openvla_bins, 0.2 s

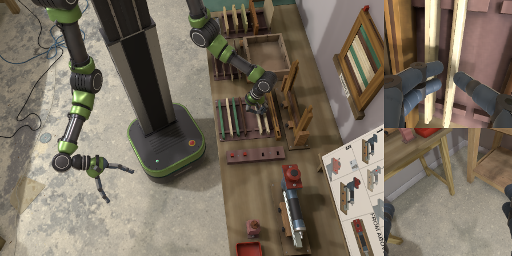R -299 232 1283, 71 67 21, -60 74 -30, 126, tips 0 -75 146, 12 74 147, -12 74 147. L 331 -84 1571, 32 45 83, -94 21 25, 12, tips 0 15 144, 12 -14 146, -12 -15 146. Base. Camera 1395, -7 -49 -87

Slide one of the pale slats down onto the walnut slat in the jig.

128 128 128 128 128 128 255 128 128 128 128 128 128 128 128 128 128 132 135 128 127 128 18 128 128 128 128 128 128 128 128 128 128 128 128
